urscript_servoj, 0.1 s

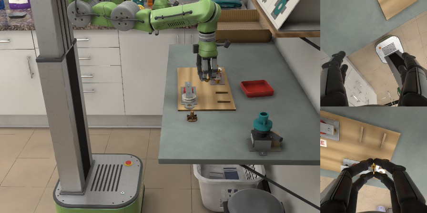R joints 12 -1 75 28 136 126 -163, 549 -300 111, 2 0 -100, 28 -96 1, 0, tips 19 -7 146, 18 8 146, -18 6 145, -18 -6 145. L joints -10 -54 93 79 74 -162 141, 361 145 167, 0 -2 -100, -52 -85 2, 126, tips 18 74 147, 18 -74 147, -18 -74 147, -18 74 147. Torso joints 807. Base. Camera 458 -1664 726, -6 88 -48, 100 5 -3
servoj([0.2144, -0.0192, 1.3173, 0.4829, 2.3668, 2.1974, -2.8452]) # right
rq_move(255) # right
set_thumb([0.019, -0.007, 0.146]) # right
set_index([0.018, 0.008, 0.146]) # right
set_middle([-0.018, 0.006, 0.145]) # right
set_ring([-0.018, -0.006, 0.145]) # right
servoj([-0.1677, -0.9500, 1.6269, 1.3847, 1.2924, -2.8334, 2.4682]) # left
rq_move(0) # left
set_thumb([0.018, 0.074, 0.147]) # left
set_index([0.018, -0.074, 0.147]) # left
set_middle([-0.018, -0.074, 0.147]) # left
set_ring([-0.018, 0.074, 0.147]) # left
set_torso([0.807])
set_base([0.000, 0.000, 0.0000])

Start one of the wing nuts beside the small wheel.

servoj([0.1734, -0.2740, 1.5006, 0.5817, 2.3158, 2.2719, -2.8610]) # right
set_thumb([0.019, -0.001, 0.143]) # right
set_index([0.018, -0.001, 0.142]) # right
set_middle([-0.018, 0.000, 0.142]) # right
set_ring([-0.018, 0.001, 0.142]) # right
servoj([-0.1677, -0.9481, 1.6240, 1.3867, 1.2912, -2.8324, 2.4672]) # left
